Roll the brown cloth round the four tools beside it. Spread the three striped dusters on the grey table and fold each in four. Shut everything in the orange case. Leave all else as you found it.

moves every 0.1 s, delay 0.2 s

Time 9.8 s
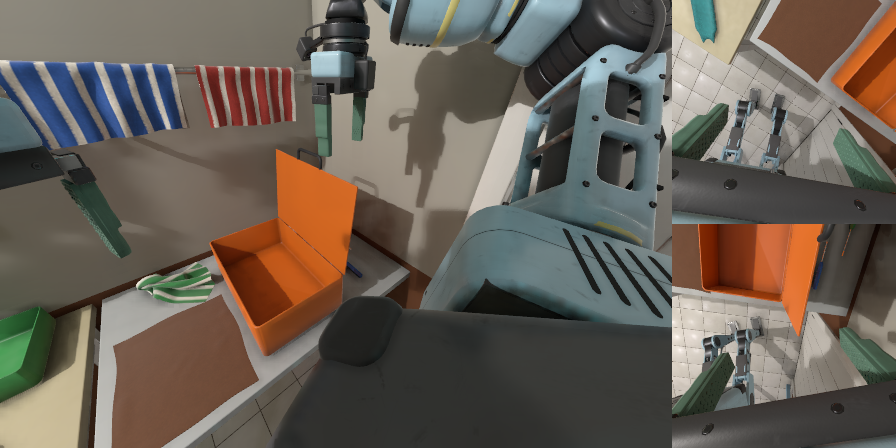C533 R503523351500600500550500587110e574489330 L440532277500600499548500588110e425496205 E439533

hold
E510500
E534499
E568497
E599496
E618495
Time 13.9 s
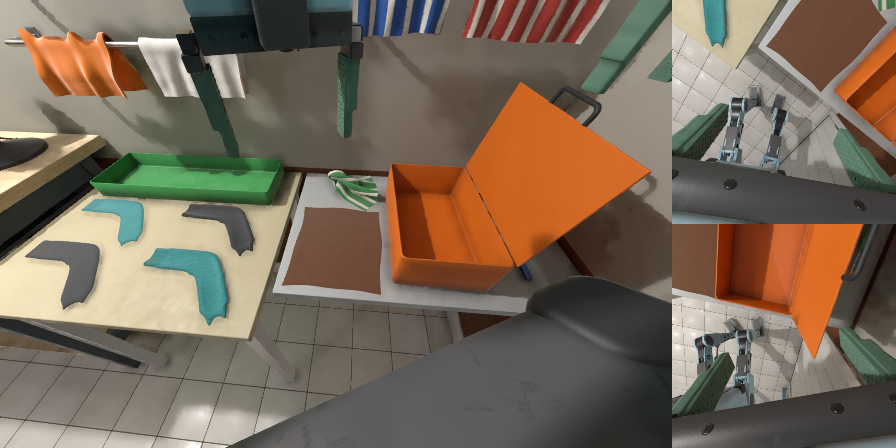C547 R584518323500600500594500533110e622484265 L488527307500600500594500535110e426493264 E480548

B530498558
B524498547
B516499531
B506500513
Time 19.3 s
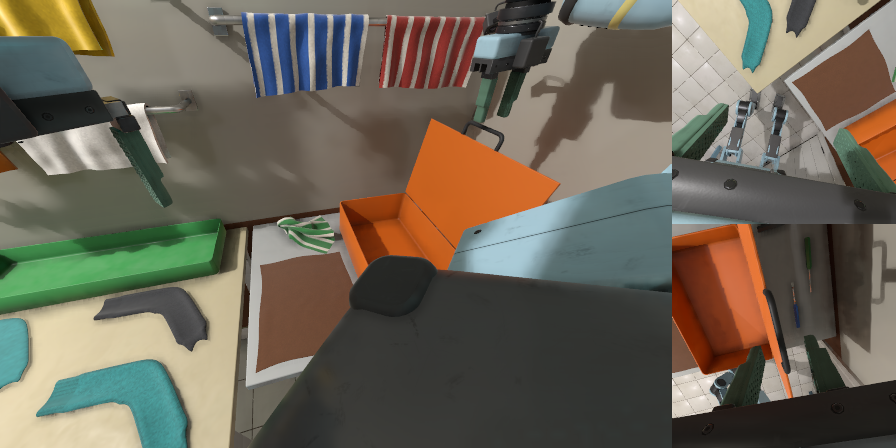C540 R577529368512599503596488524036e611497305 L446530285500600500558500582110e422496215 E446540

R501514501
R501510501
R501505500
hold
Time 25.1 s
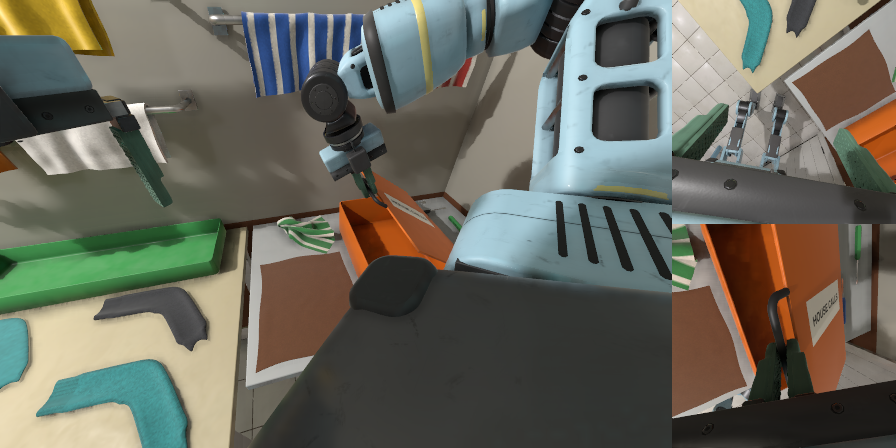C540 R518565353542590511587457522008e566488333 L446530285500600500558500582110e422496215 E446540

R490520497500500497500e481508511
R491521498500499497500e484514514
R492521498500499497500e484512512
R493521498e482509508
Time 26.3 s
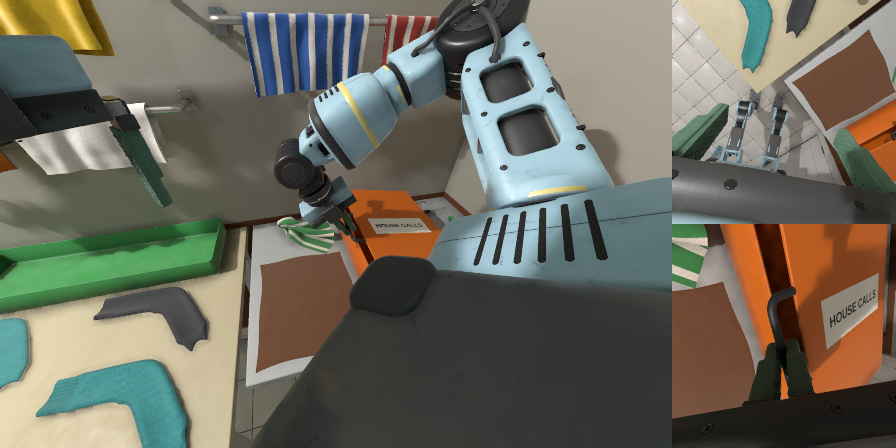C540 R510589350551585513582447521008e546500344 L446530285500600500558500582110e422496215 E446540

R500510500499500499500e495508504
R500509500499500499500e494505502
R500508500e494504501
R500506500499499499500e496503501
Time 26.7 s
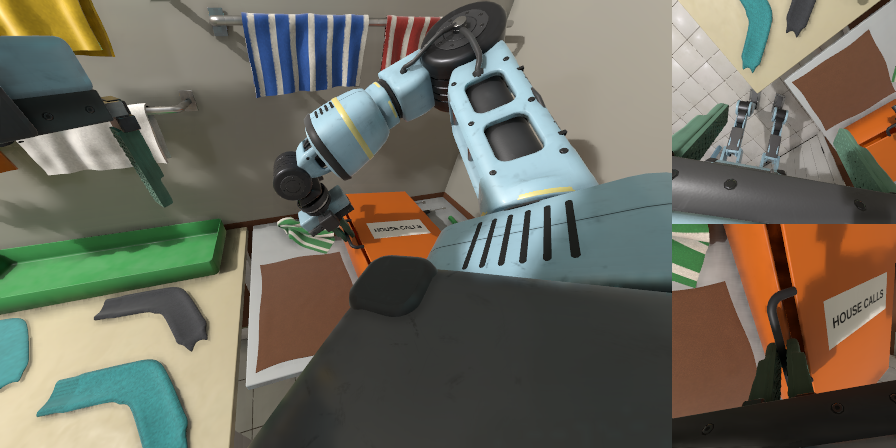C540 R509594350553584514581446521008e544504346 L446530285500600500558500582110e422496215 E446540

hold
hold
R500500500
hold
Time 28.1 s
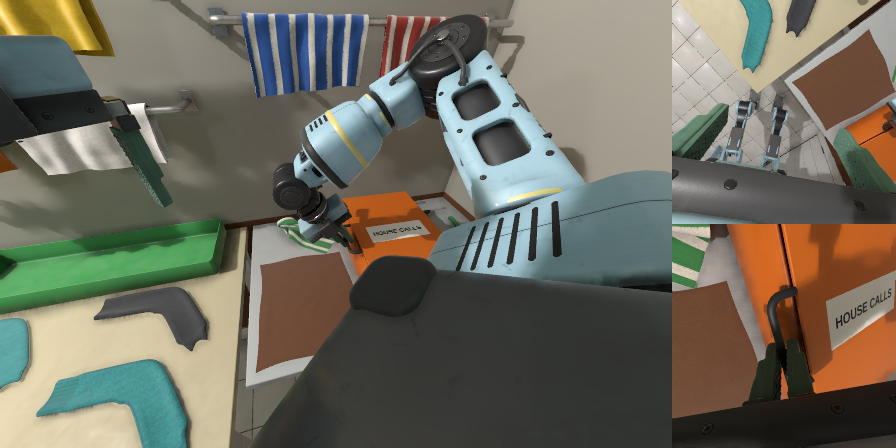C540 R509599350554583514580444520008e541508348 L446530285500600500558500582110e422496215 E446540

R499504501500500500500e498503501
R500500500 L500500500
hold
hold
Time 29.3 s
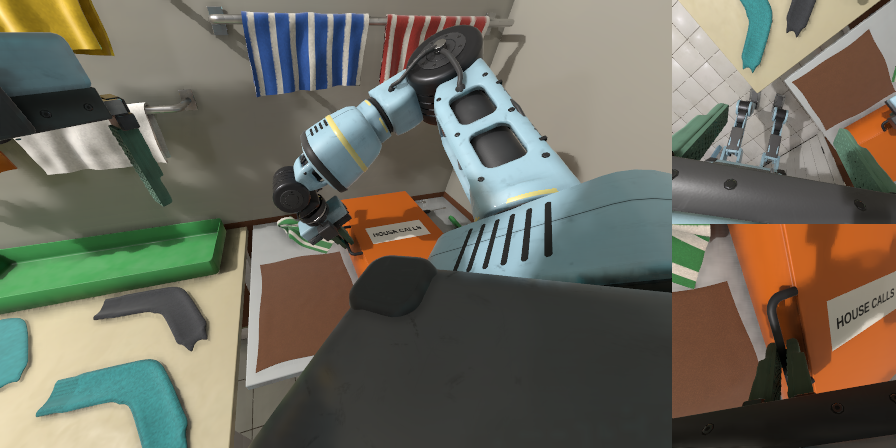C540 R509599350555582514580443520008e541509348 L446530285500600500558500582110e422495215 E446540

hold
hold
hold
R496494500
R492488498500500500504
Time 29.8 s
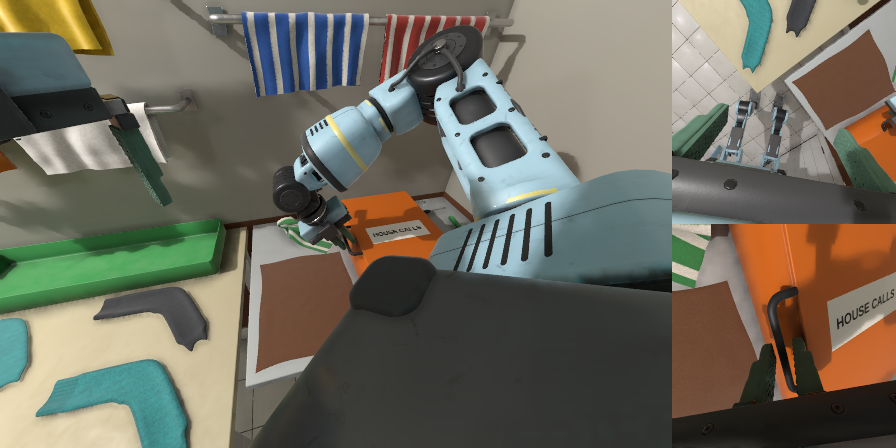C540 R509599350555582514580443521019e541509348 L446530285500600500558500582110e422495215 E446540

R492480496500500501500
R496474495499500503509
R509473496498500506500
R522477496498501509507
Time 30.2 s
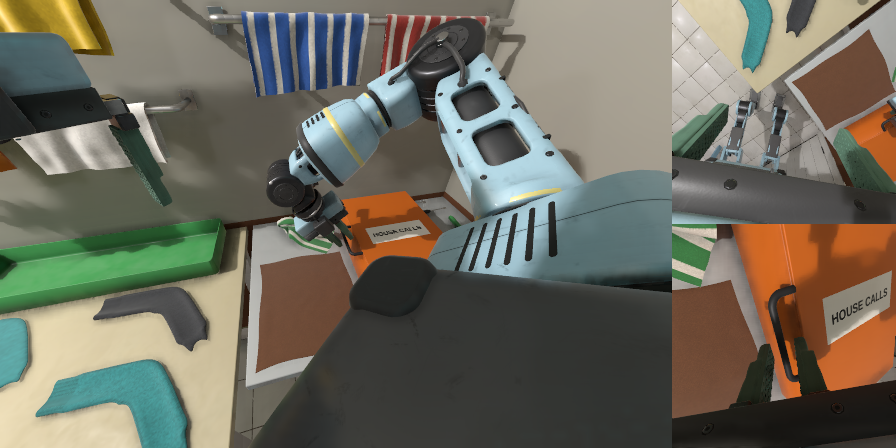C540 R506593349554583514580444521030e543505347 L446530285500600500558500582110e422495215 E446540

R533481497497501510500
R539485497497500510500
R538491499498500508500
R536497500498501505500
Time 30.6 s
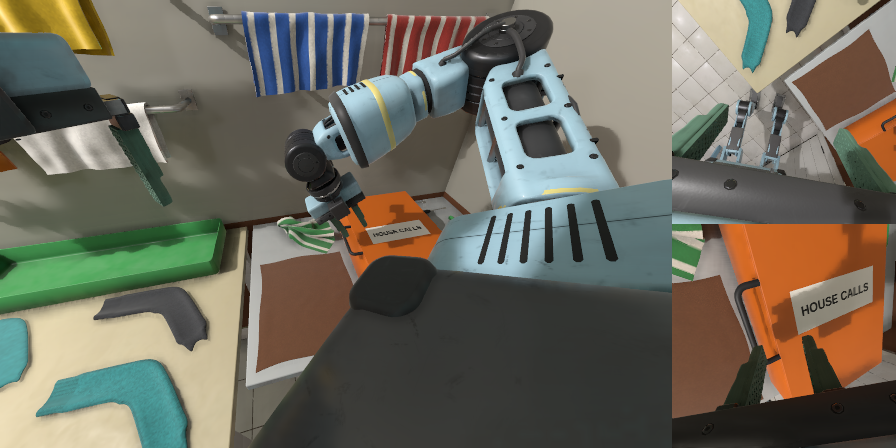C540 R516583348542590510587457522038e570509345 L446530285500600500558500582110e422495215 E446540

R529500501499501503503
R517501501
R509501500500500500500
R507501500
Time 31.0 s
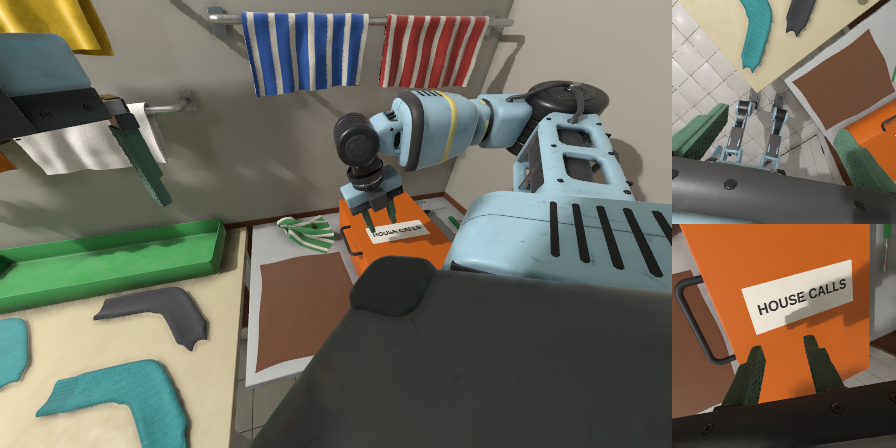C540 R529582347533594508591466523041e588529343 L446530285500600500558500582110e422495215 E446540

R505500500e504517500
R504500501500499500500e504501498 Le500499500
R505500501e505492496
R506499501e507491495
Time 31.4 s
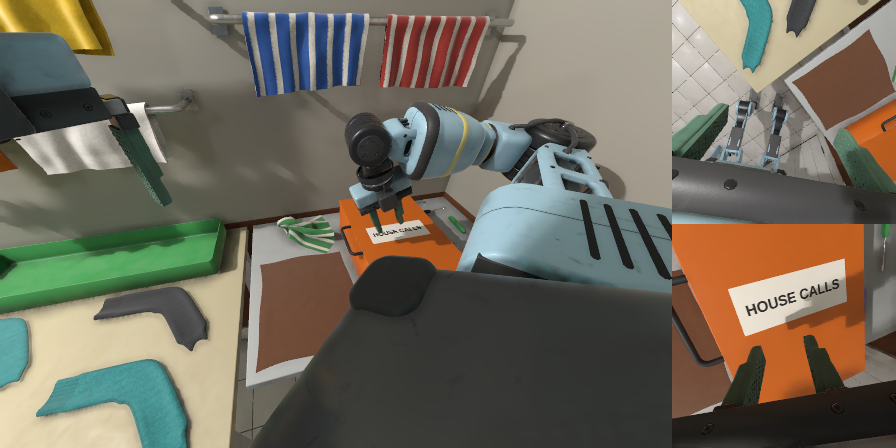C540 R532582348533594508591466523041e591536343 L446530285500600500558500582110e422495215 E446540

R507500500e509489494
R506501500500500501500e508486493
R505501500e507483493
R505500501
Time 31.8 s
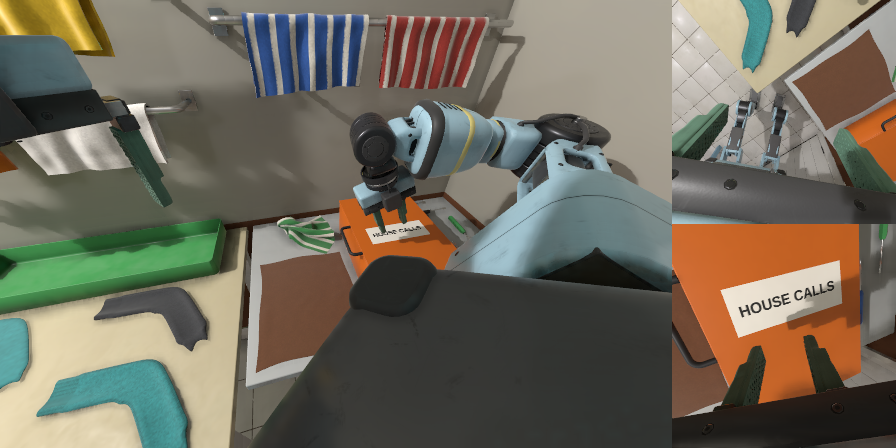C540 R535582348533594508591466524041e594531341 L446530285500600500558500582110e422496215 E446540

R506500501499500501500
R506500500
R505500500
R505500501
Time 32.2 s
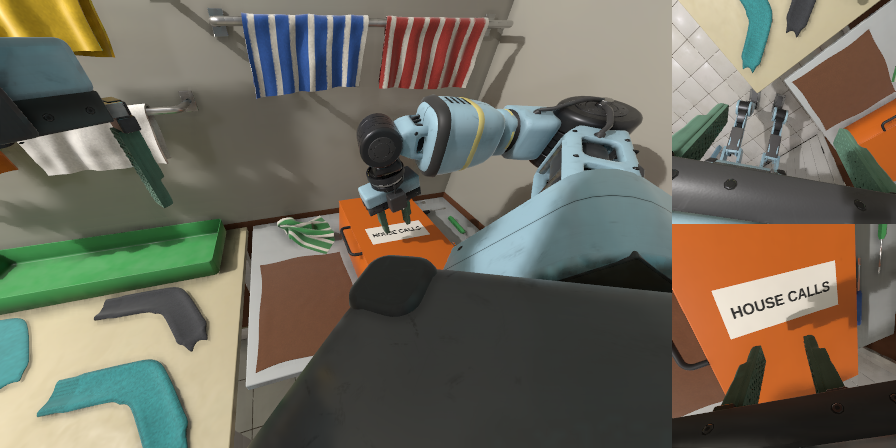C540 R537583348531595507592468524041e596524337 L446530285500600500558500582110e422496215 E446540

R516500502500500502500
R532501502500500504500
R543500502499500505500
R545501503498500505503
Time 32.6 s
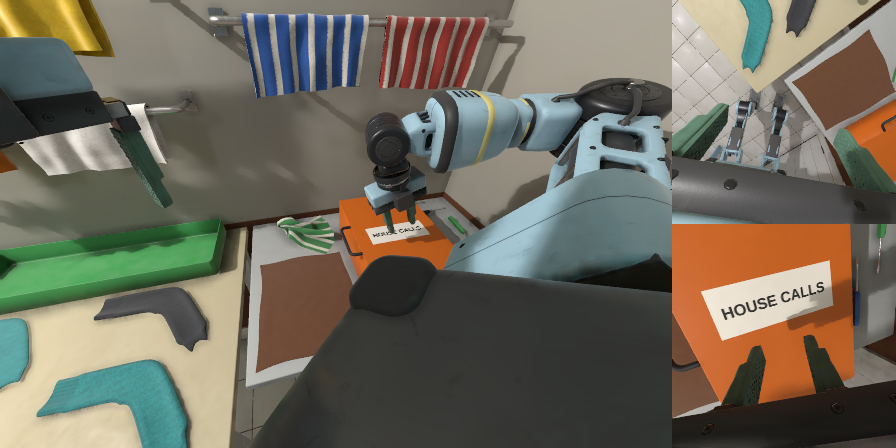C540 R543583348530595507592470524041e602513328 L446530285500600499558500582110e422496215 E446540

R545501504499500505500
R545501503499500504500e522489455
R545501502498500504500
R545501502498500505500
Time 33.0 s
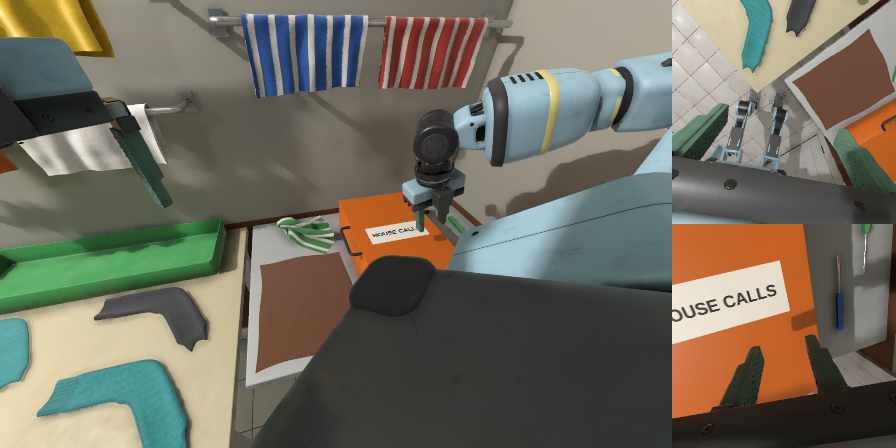C540 R562583350522597505595477524044e613503308 L446530285500600500558500582110e422496215 E446540

R545503503499500504500
R543506502499500504500
R537513502499500503500
R532523502
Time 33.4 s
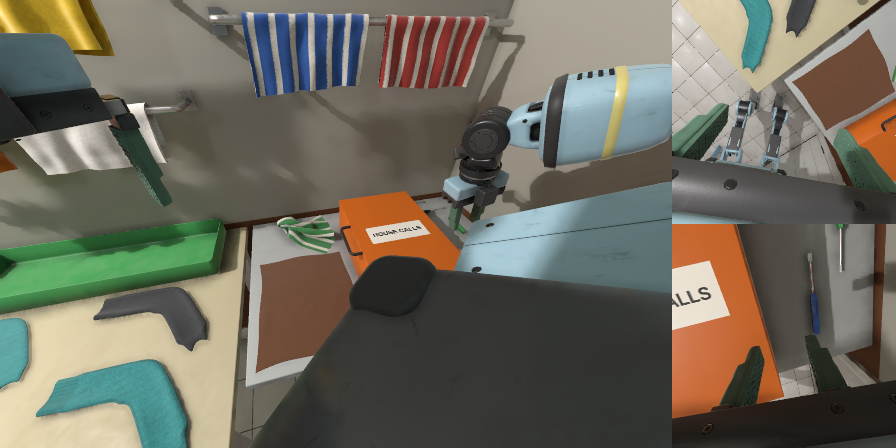C540 R581584351515599503596485524044e619503293 L446530285500600500558500582110e422495215 E446540

R527530501500500500500e507512498
R523533501
R517530500
R512521500
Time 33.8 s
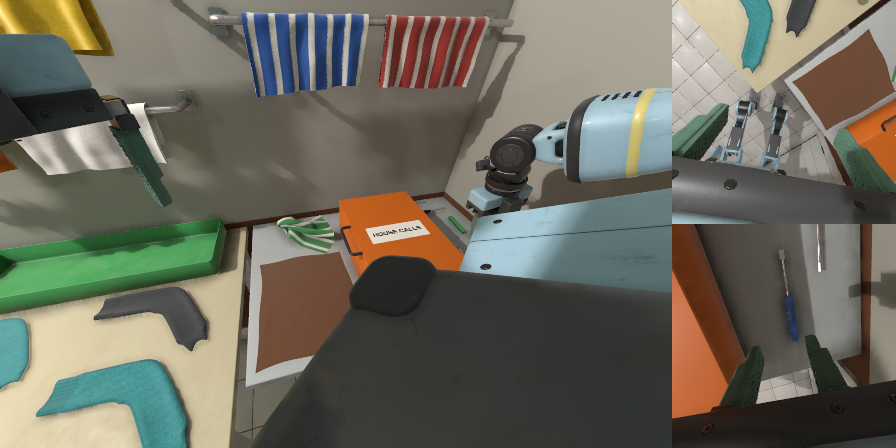C540 R594595351512599503596488524044e622508291 L446530285500600500558500582110e422496215 E446540

R506511500
hold
hold
R500500500
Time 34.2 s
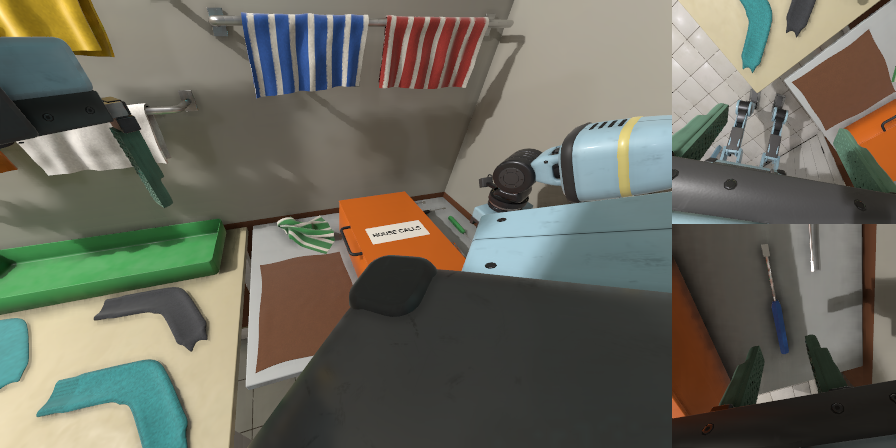C540 R598603351512599503596488524044e622509292 L446530285500600500558500582110e422496215 E446540

R501506500
R501513500499501501494
R501521501499502502500
R501527501500503503492e502514509
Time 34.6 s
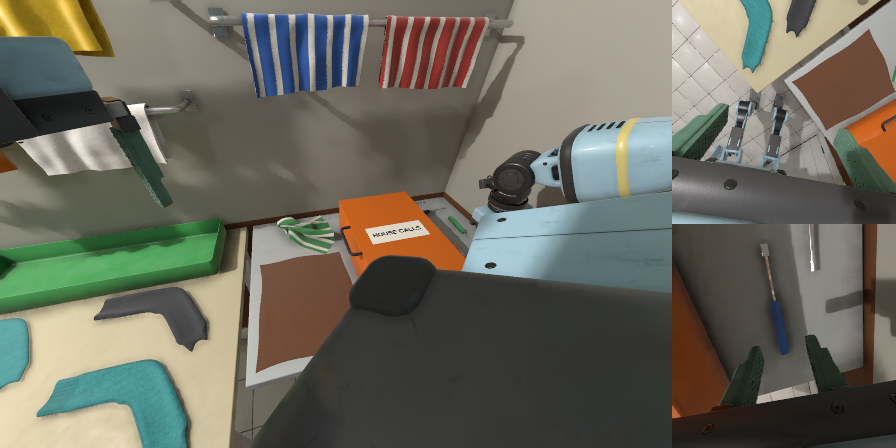C540 R598605351512599503596488524044e622510293 L446530285500600500558500582110e422496215 E446540

R501528500500503502500e502515510
R501524500500502502500e501512510
R500520500e500509509
R500517501500500500497e500508508
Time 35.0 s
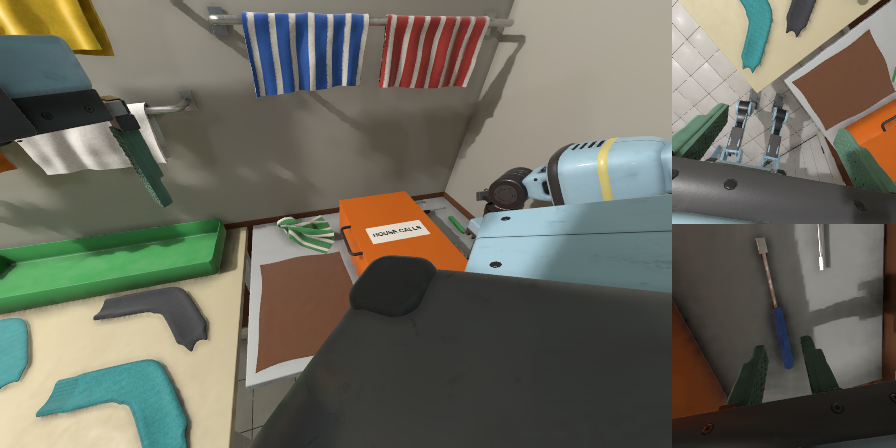C540 R599616352509600501598491520036e623515297 L446530285500600500558500582110e422495215 E446540

R500512501
R500508500
hold
hold
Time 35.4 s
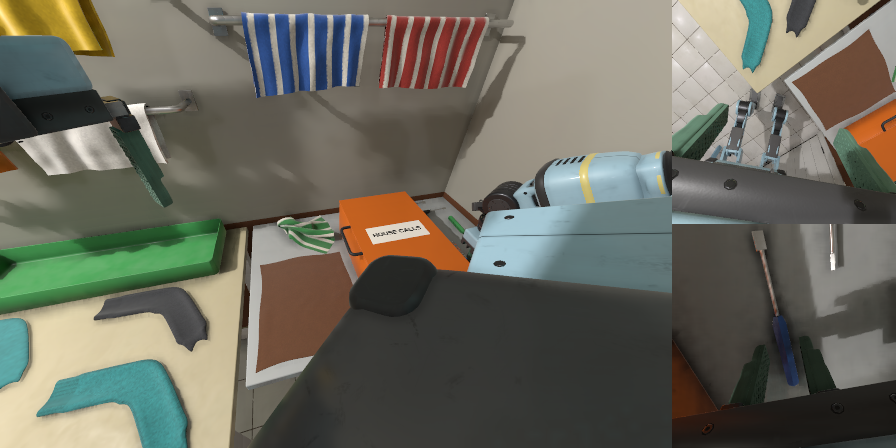C540 R599622352508600501598492520033e623518300 L446530285500600500558500582110e422496215 E446540

hold
R500501500
R500502500
R500503500
R500504500
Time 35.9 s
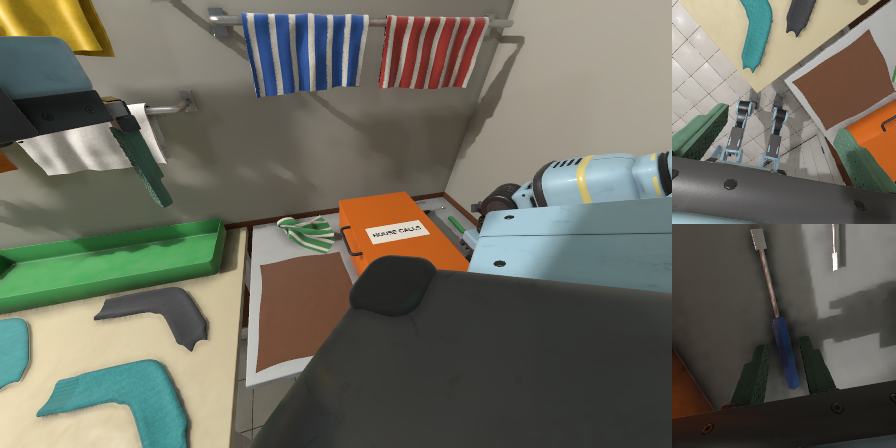C540 R599623352508600501598492520033e623518301 L446530285500600500558500582110e422496215 E446540

R500504500
R500503500
R500503500
R500503500
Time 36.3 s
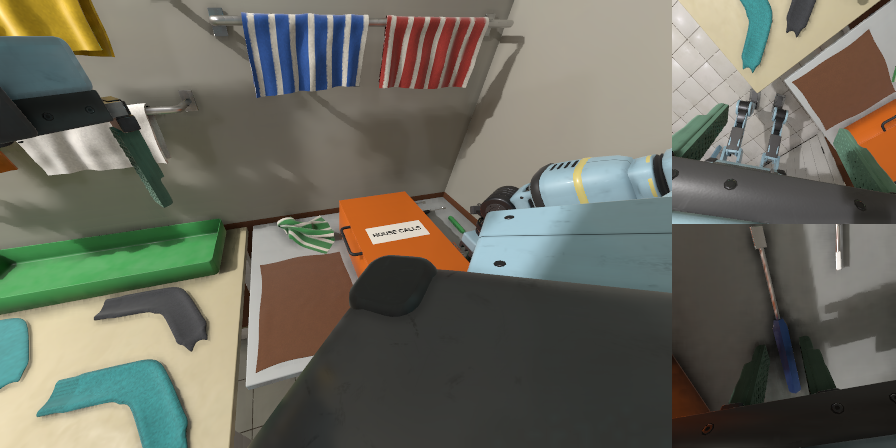C540 R599625352508600501598492520033e623519302 L446530285500600500558500582110e422496215 E446540

R500504500
R500504500
R500500500
hold
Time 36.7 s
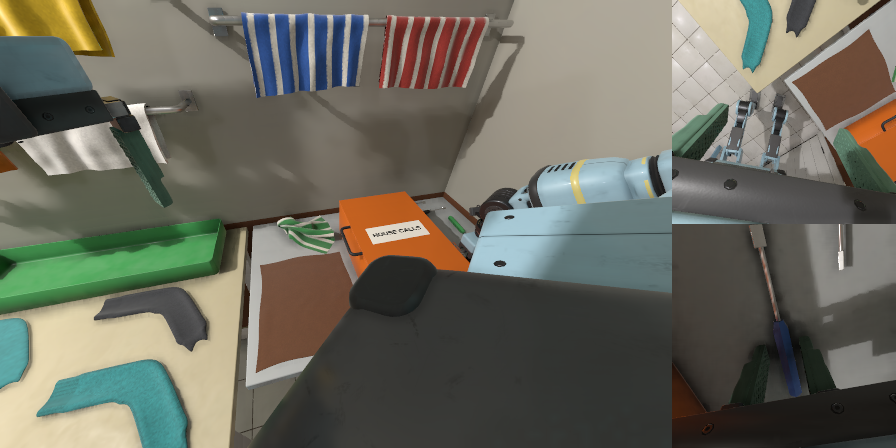C540 R599626352508600501598492520032e623519302 L446530285500600500558500582110e422496215 E446540

hold
hold
hold
hold
R500500500500500500468
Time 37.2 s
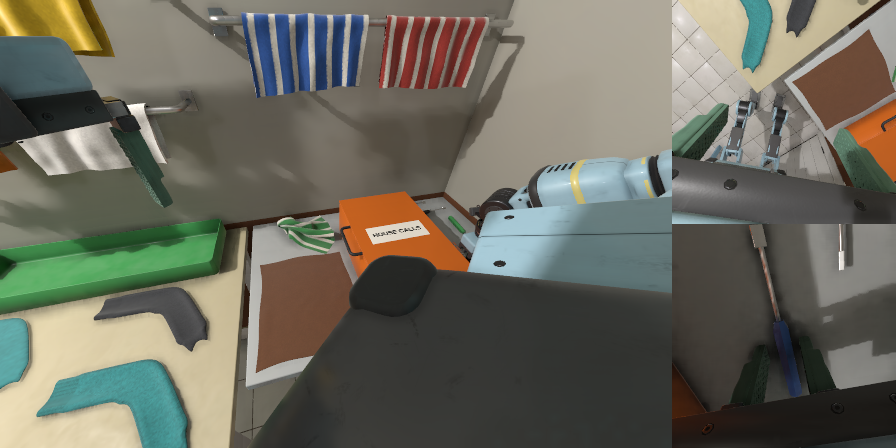C540 R599626352508600501598492520033e622519302 L446530285500600500558500582110e422496215 E446540

hold
hold
hold
hold
hold
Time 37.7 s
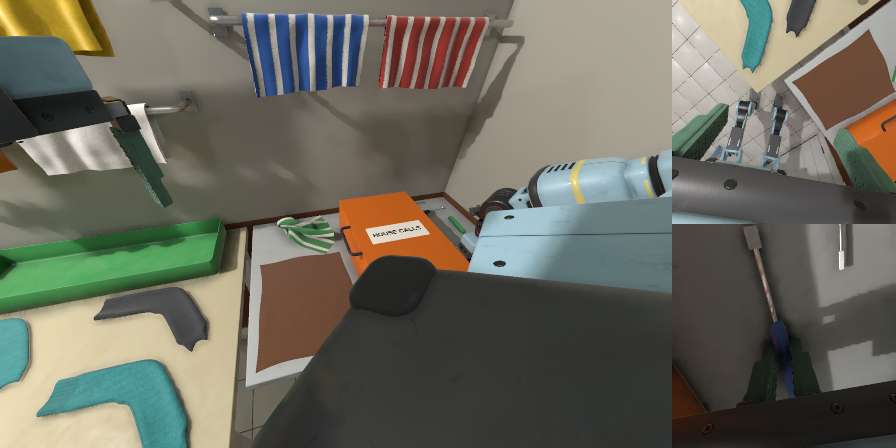C540 R599626352508600501598492520015e622519302 L446530285500600500558500582110e422496215 E446540

R500499500e498495502 L500498500
R499494500e492480510 L501492500e498502503
R498486501500500501500e487465517 L501484499e497500506
R498479501501500501500e486458517 L500477499501500501500e499493505
R499474501501500501500e488459512 L500472499e503487504
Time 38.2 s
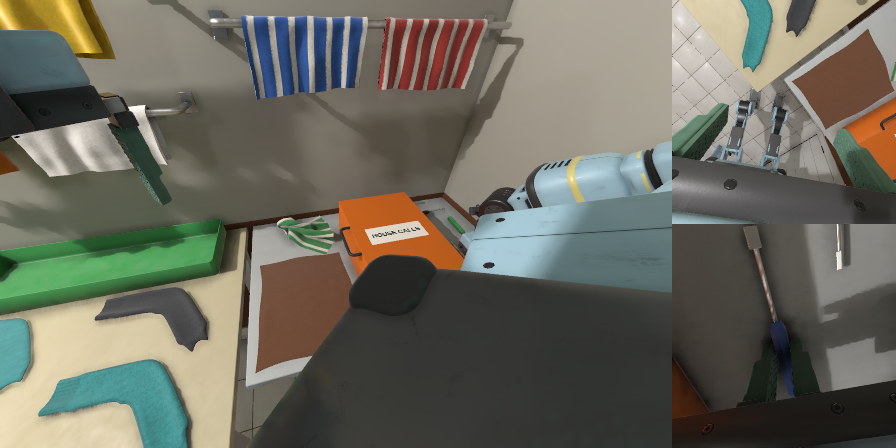C540 R597626353507600501598492519015e618514307 L446529285500600500558500582110e421499217 E446540

R499475500e492465509 L501472499e505484503
R499477500e496471507 L501476500e505483501
R499480500e498475507 L501480500500500501500e505483500
R500481501e499476507 L501481500e506482499
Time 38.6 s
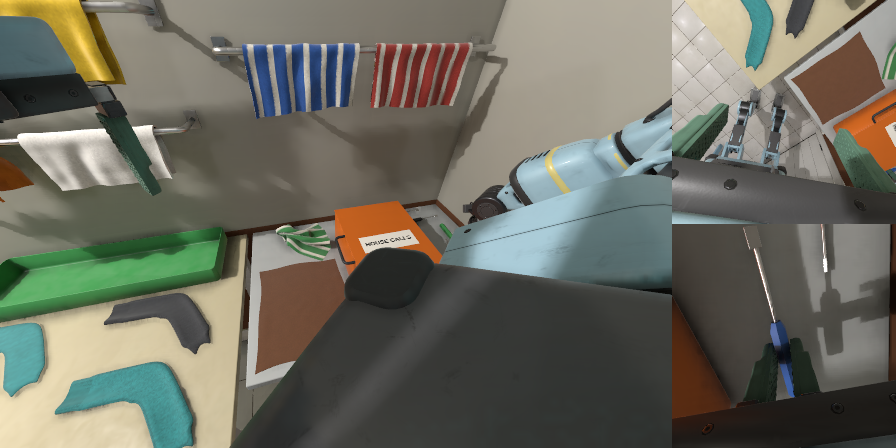C540 R593625356507600502598493519015e611509314 L442528288499600501558500582110e419503221 E446540

R501480500e499475506 L500479500e507482499
R500480499e499475506 L499481500500500499500e508484499
R501484499e499479509 L498488501e507487498
R502492498499500499500e497485511 L497498502499500499500e505494499
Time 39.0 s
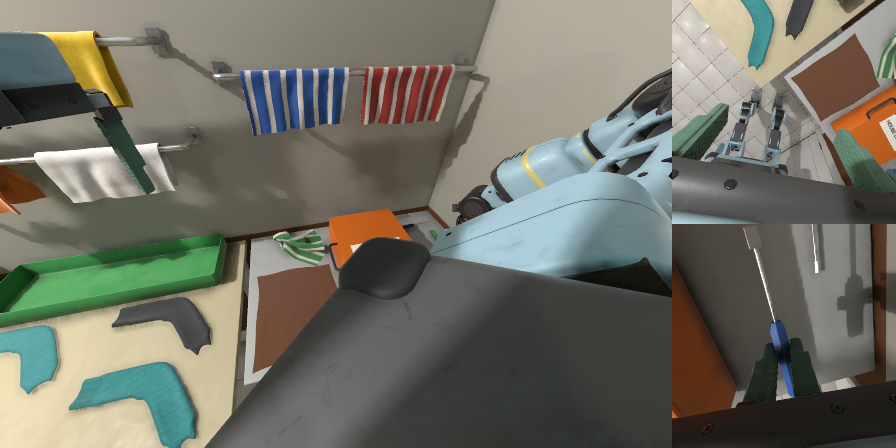C540 R588628360507600502598493519015e605510320 L437530292499600501558500582110e416506225 E446540

Re496494508 L498504502499500499500e502501501
R501502499499500499500
hold
hold
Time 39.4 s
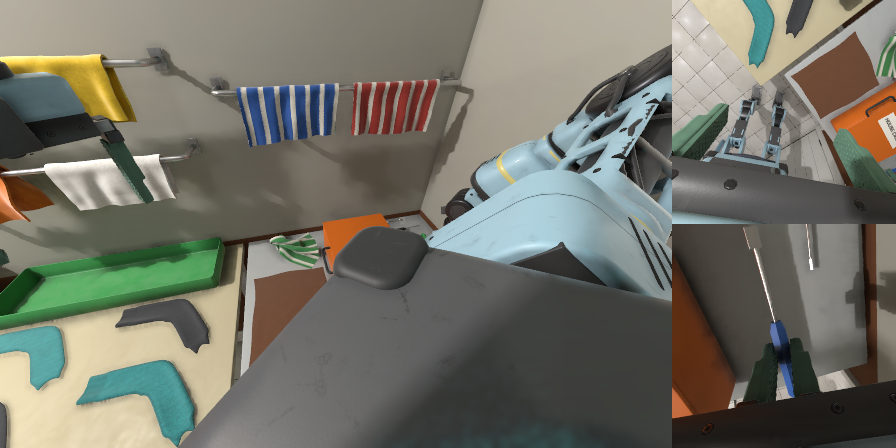C540 R585632362508600501598492519015e600511326 L432536295500600499558500582110e413511227 E446540

R499498500
R497493503500499500500
R495486506500497500500
R490478508500494500500
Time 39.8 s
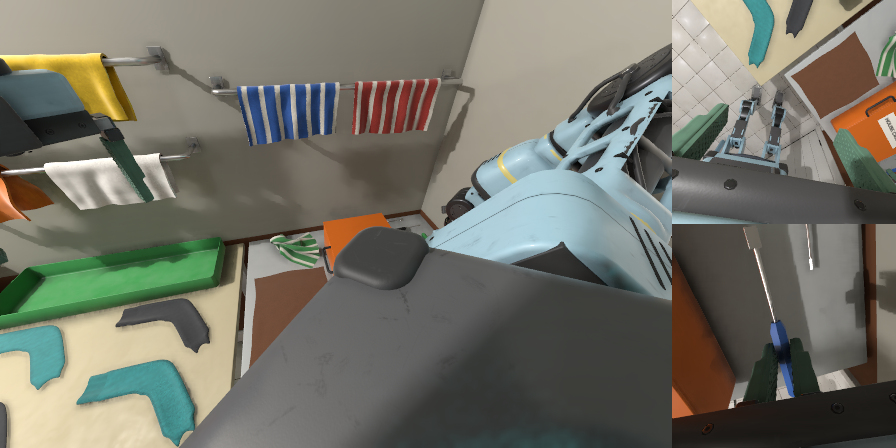C540 R584630362508600501598492520015e600511326 L432535295500600500558500582110e414510227 E446540

R484472510500492501500
R474475509500489501500
R464482506499487502500
R455491503499485502500
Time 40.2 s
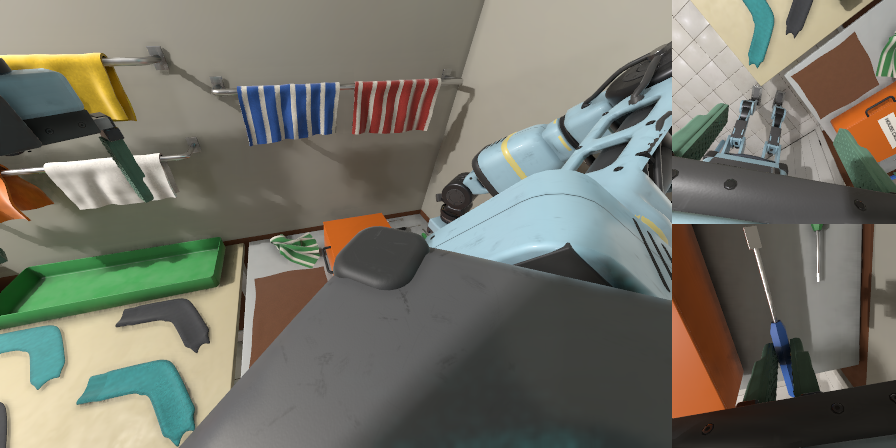C540 R577620366507600502595492531015e600507323 L432535295500600500558500582110e414510227 E446540

R449497501499484502500
R446500499499483502500
R447499499499484502500
R448499499499484503500 L500499500
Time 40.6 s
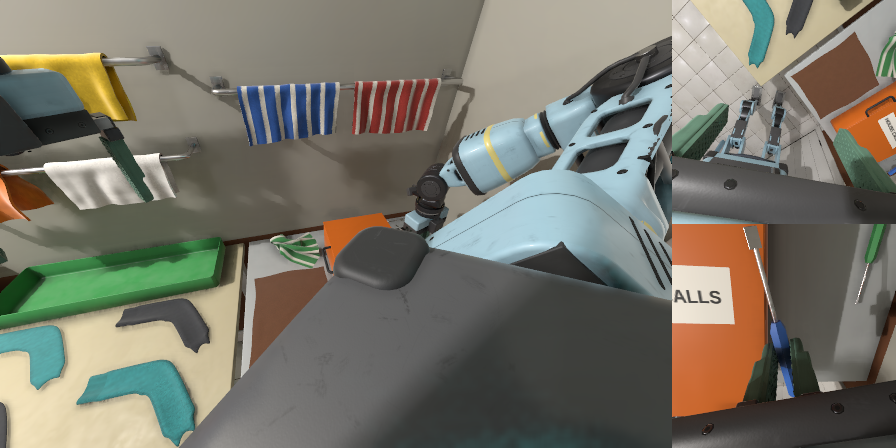C540 R557618366504600502584495553015e598511329 L432535295500600500558500582110e414510227 E446540

R449499498499484503500
R450500496499483502500
R452500494499483501500
R457500491499484501500
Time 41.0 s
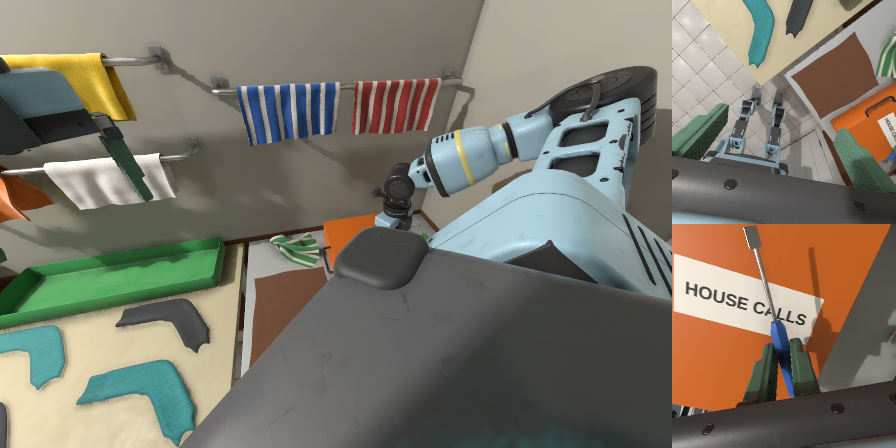C540 R534617365501600501568499573015e594522338 L432535295500600500558500582110e414510227 E446540

R460500489500484501500
R461501487500483501500
R462501486500483500500
R462501486500483500500
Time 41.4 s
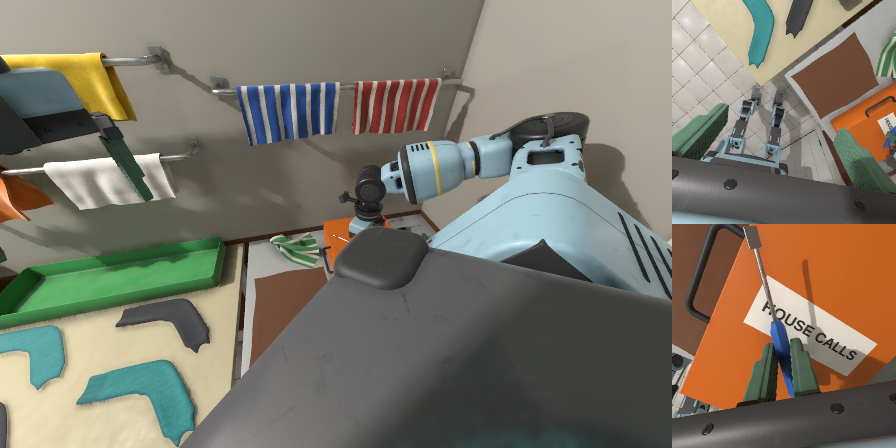C540 R517617361499600500548500588015e588538345 L432535295500600500558500582110e414510227 E446540

R462501486500483500500
R463501486500483500500
R463502483500483500500
R466506478500483499500e466534506
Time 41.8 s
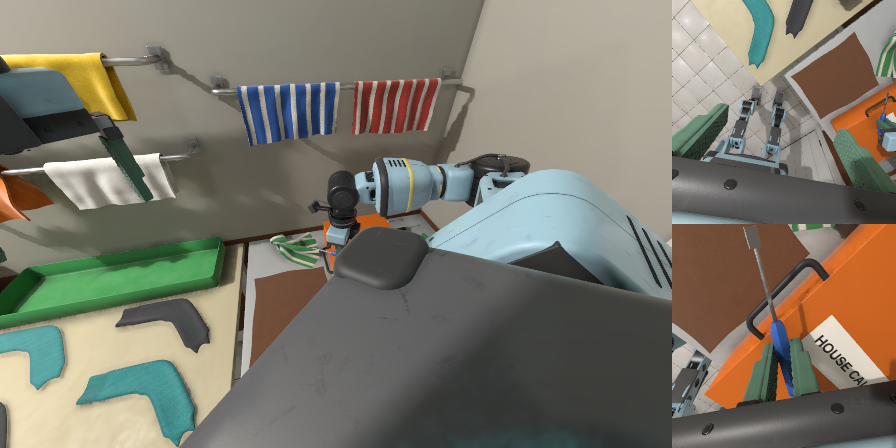C540 R500618355499600501523500597015e577558350 L432535295500600500558500582110e414510227 E446540

R468510472500483499500
R470512467500483500500
R472514463500483500500
R475517464500484500500 L500500500
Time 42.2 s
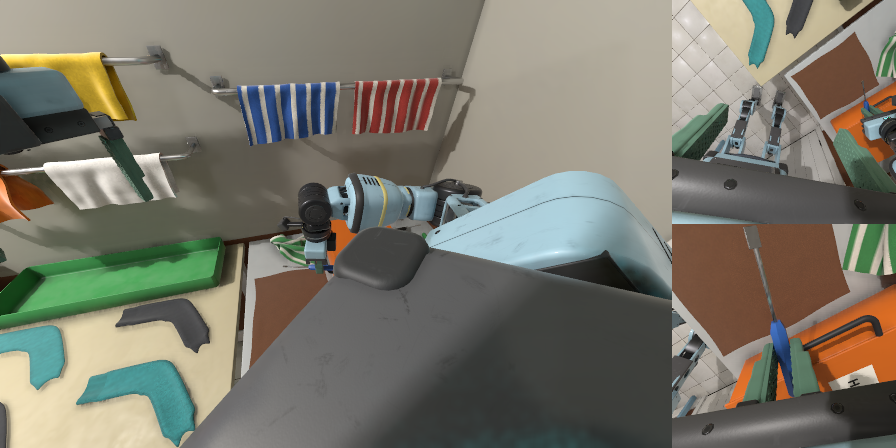C540 R486621343500600501498499600015e562572352 L432535295500600500558500582110e414510227 E446540

R478520468500486500500
R485526475500491500500
R492531482500495500500
R498534488499497501500
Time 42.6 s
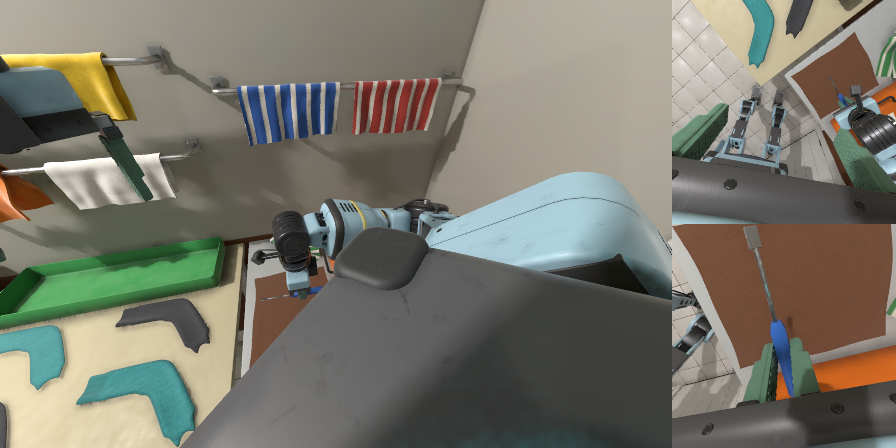C540 R477630330500600501478499597015e551583349 L432535295500600500558500582110e414510227 E446540

R501533493
R502526495500500500500
R501518497
R500508498
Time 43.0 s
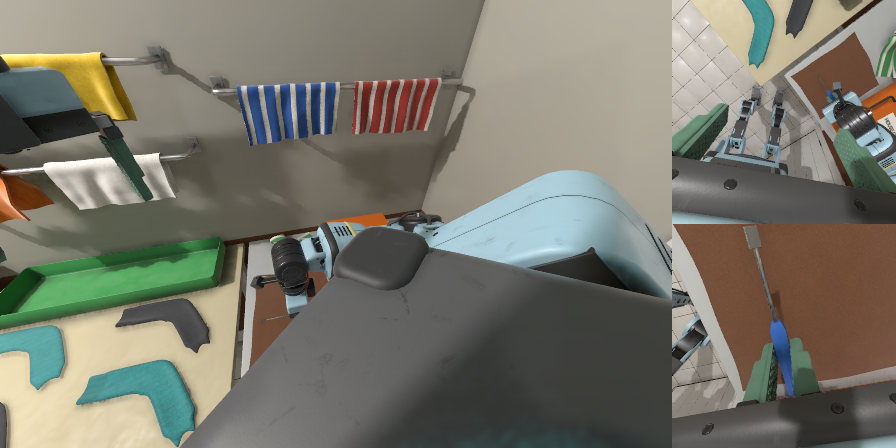C540 R477644326500600500475500597015e551588346 L432535295500600500558500582110e414510227 E446540

hold
R500500500
hold
hold
R500503500
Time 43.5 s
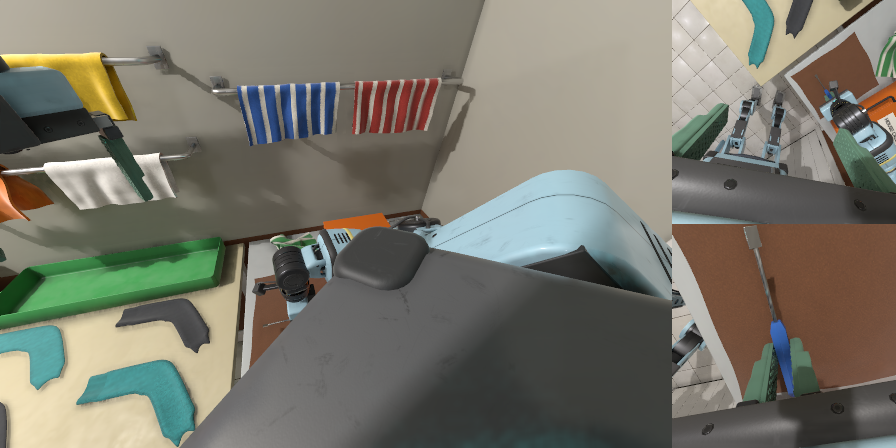C540 R477646325500600500475500597015e551589346 L432535295500600500558500582110e414510227 E446540

R500508501
R500514501
R500516501
R501514501
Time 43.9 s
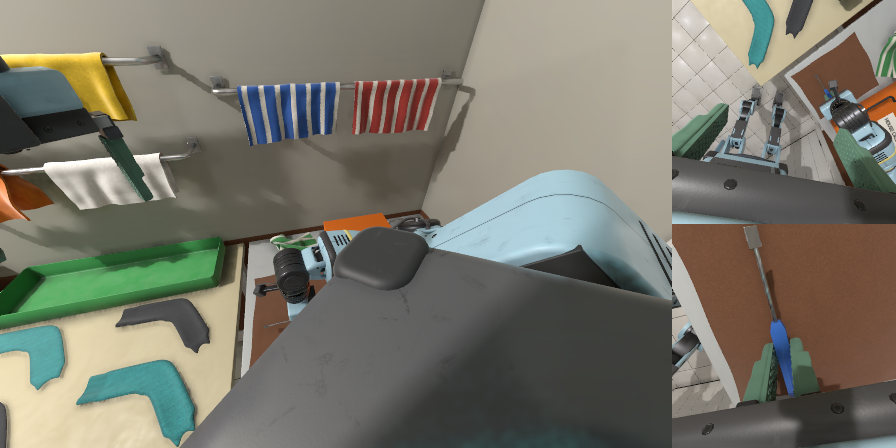C540 R477649325500600500475500597015e551590345 L432535295500600500558500582110e414510227 E446540

R501510501
R500505500
hold
R500500500
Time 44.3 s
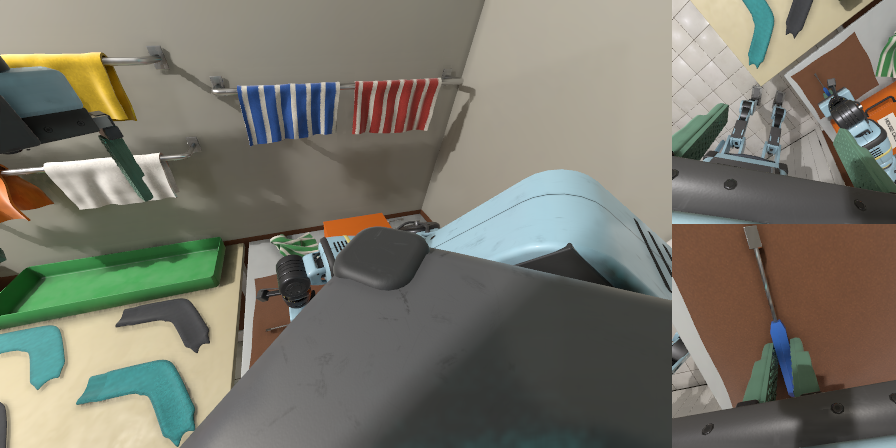C540 R477654326500600500475500597015e551592344 L432535295500600500558500582110e414510227 E446540

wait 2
R500501501500500499500
R500503501
R499503500
R500503499
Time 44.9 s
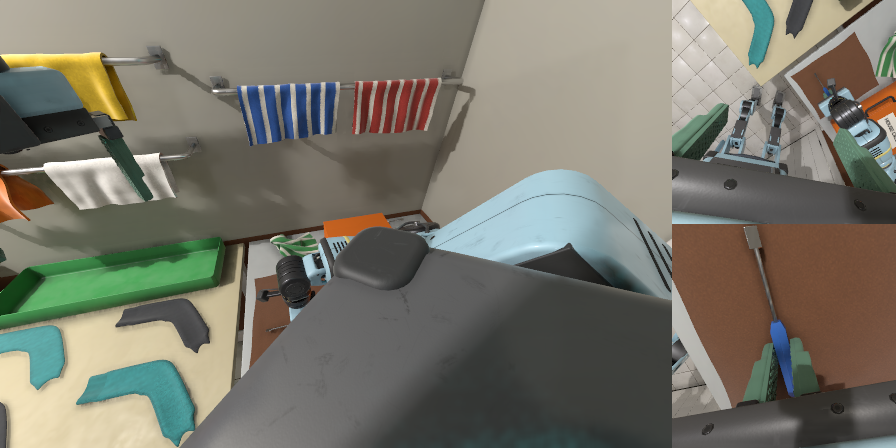C540 R477654326500600500475500597015e551592344 L432535295500600500558500582110e414510227 E446540

R500503499
R500503500
R500500500
hold
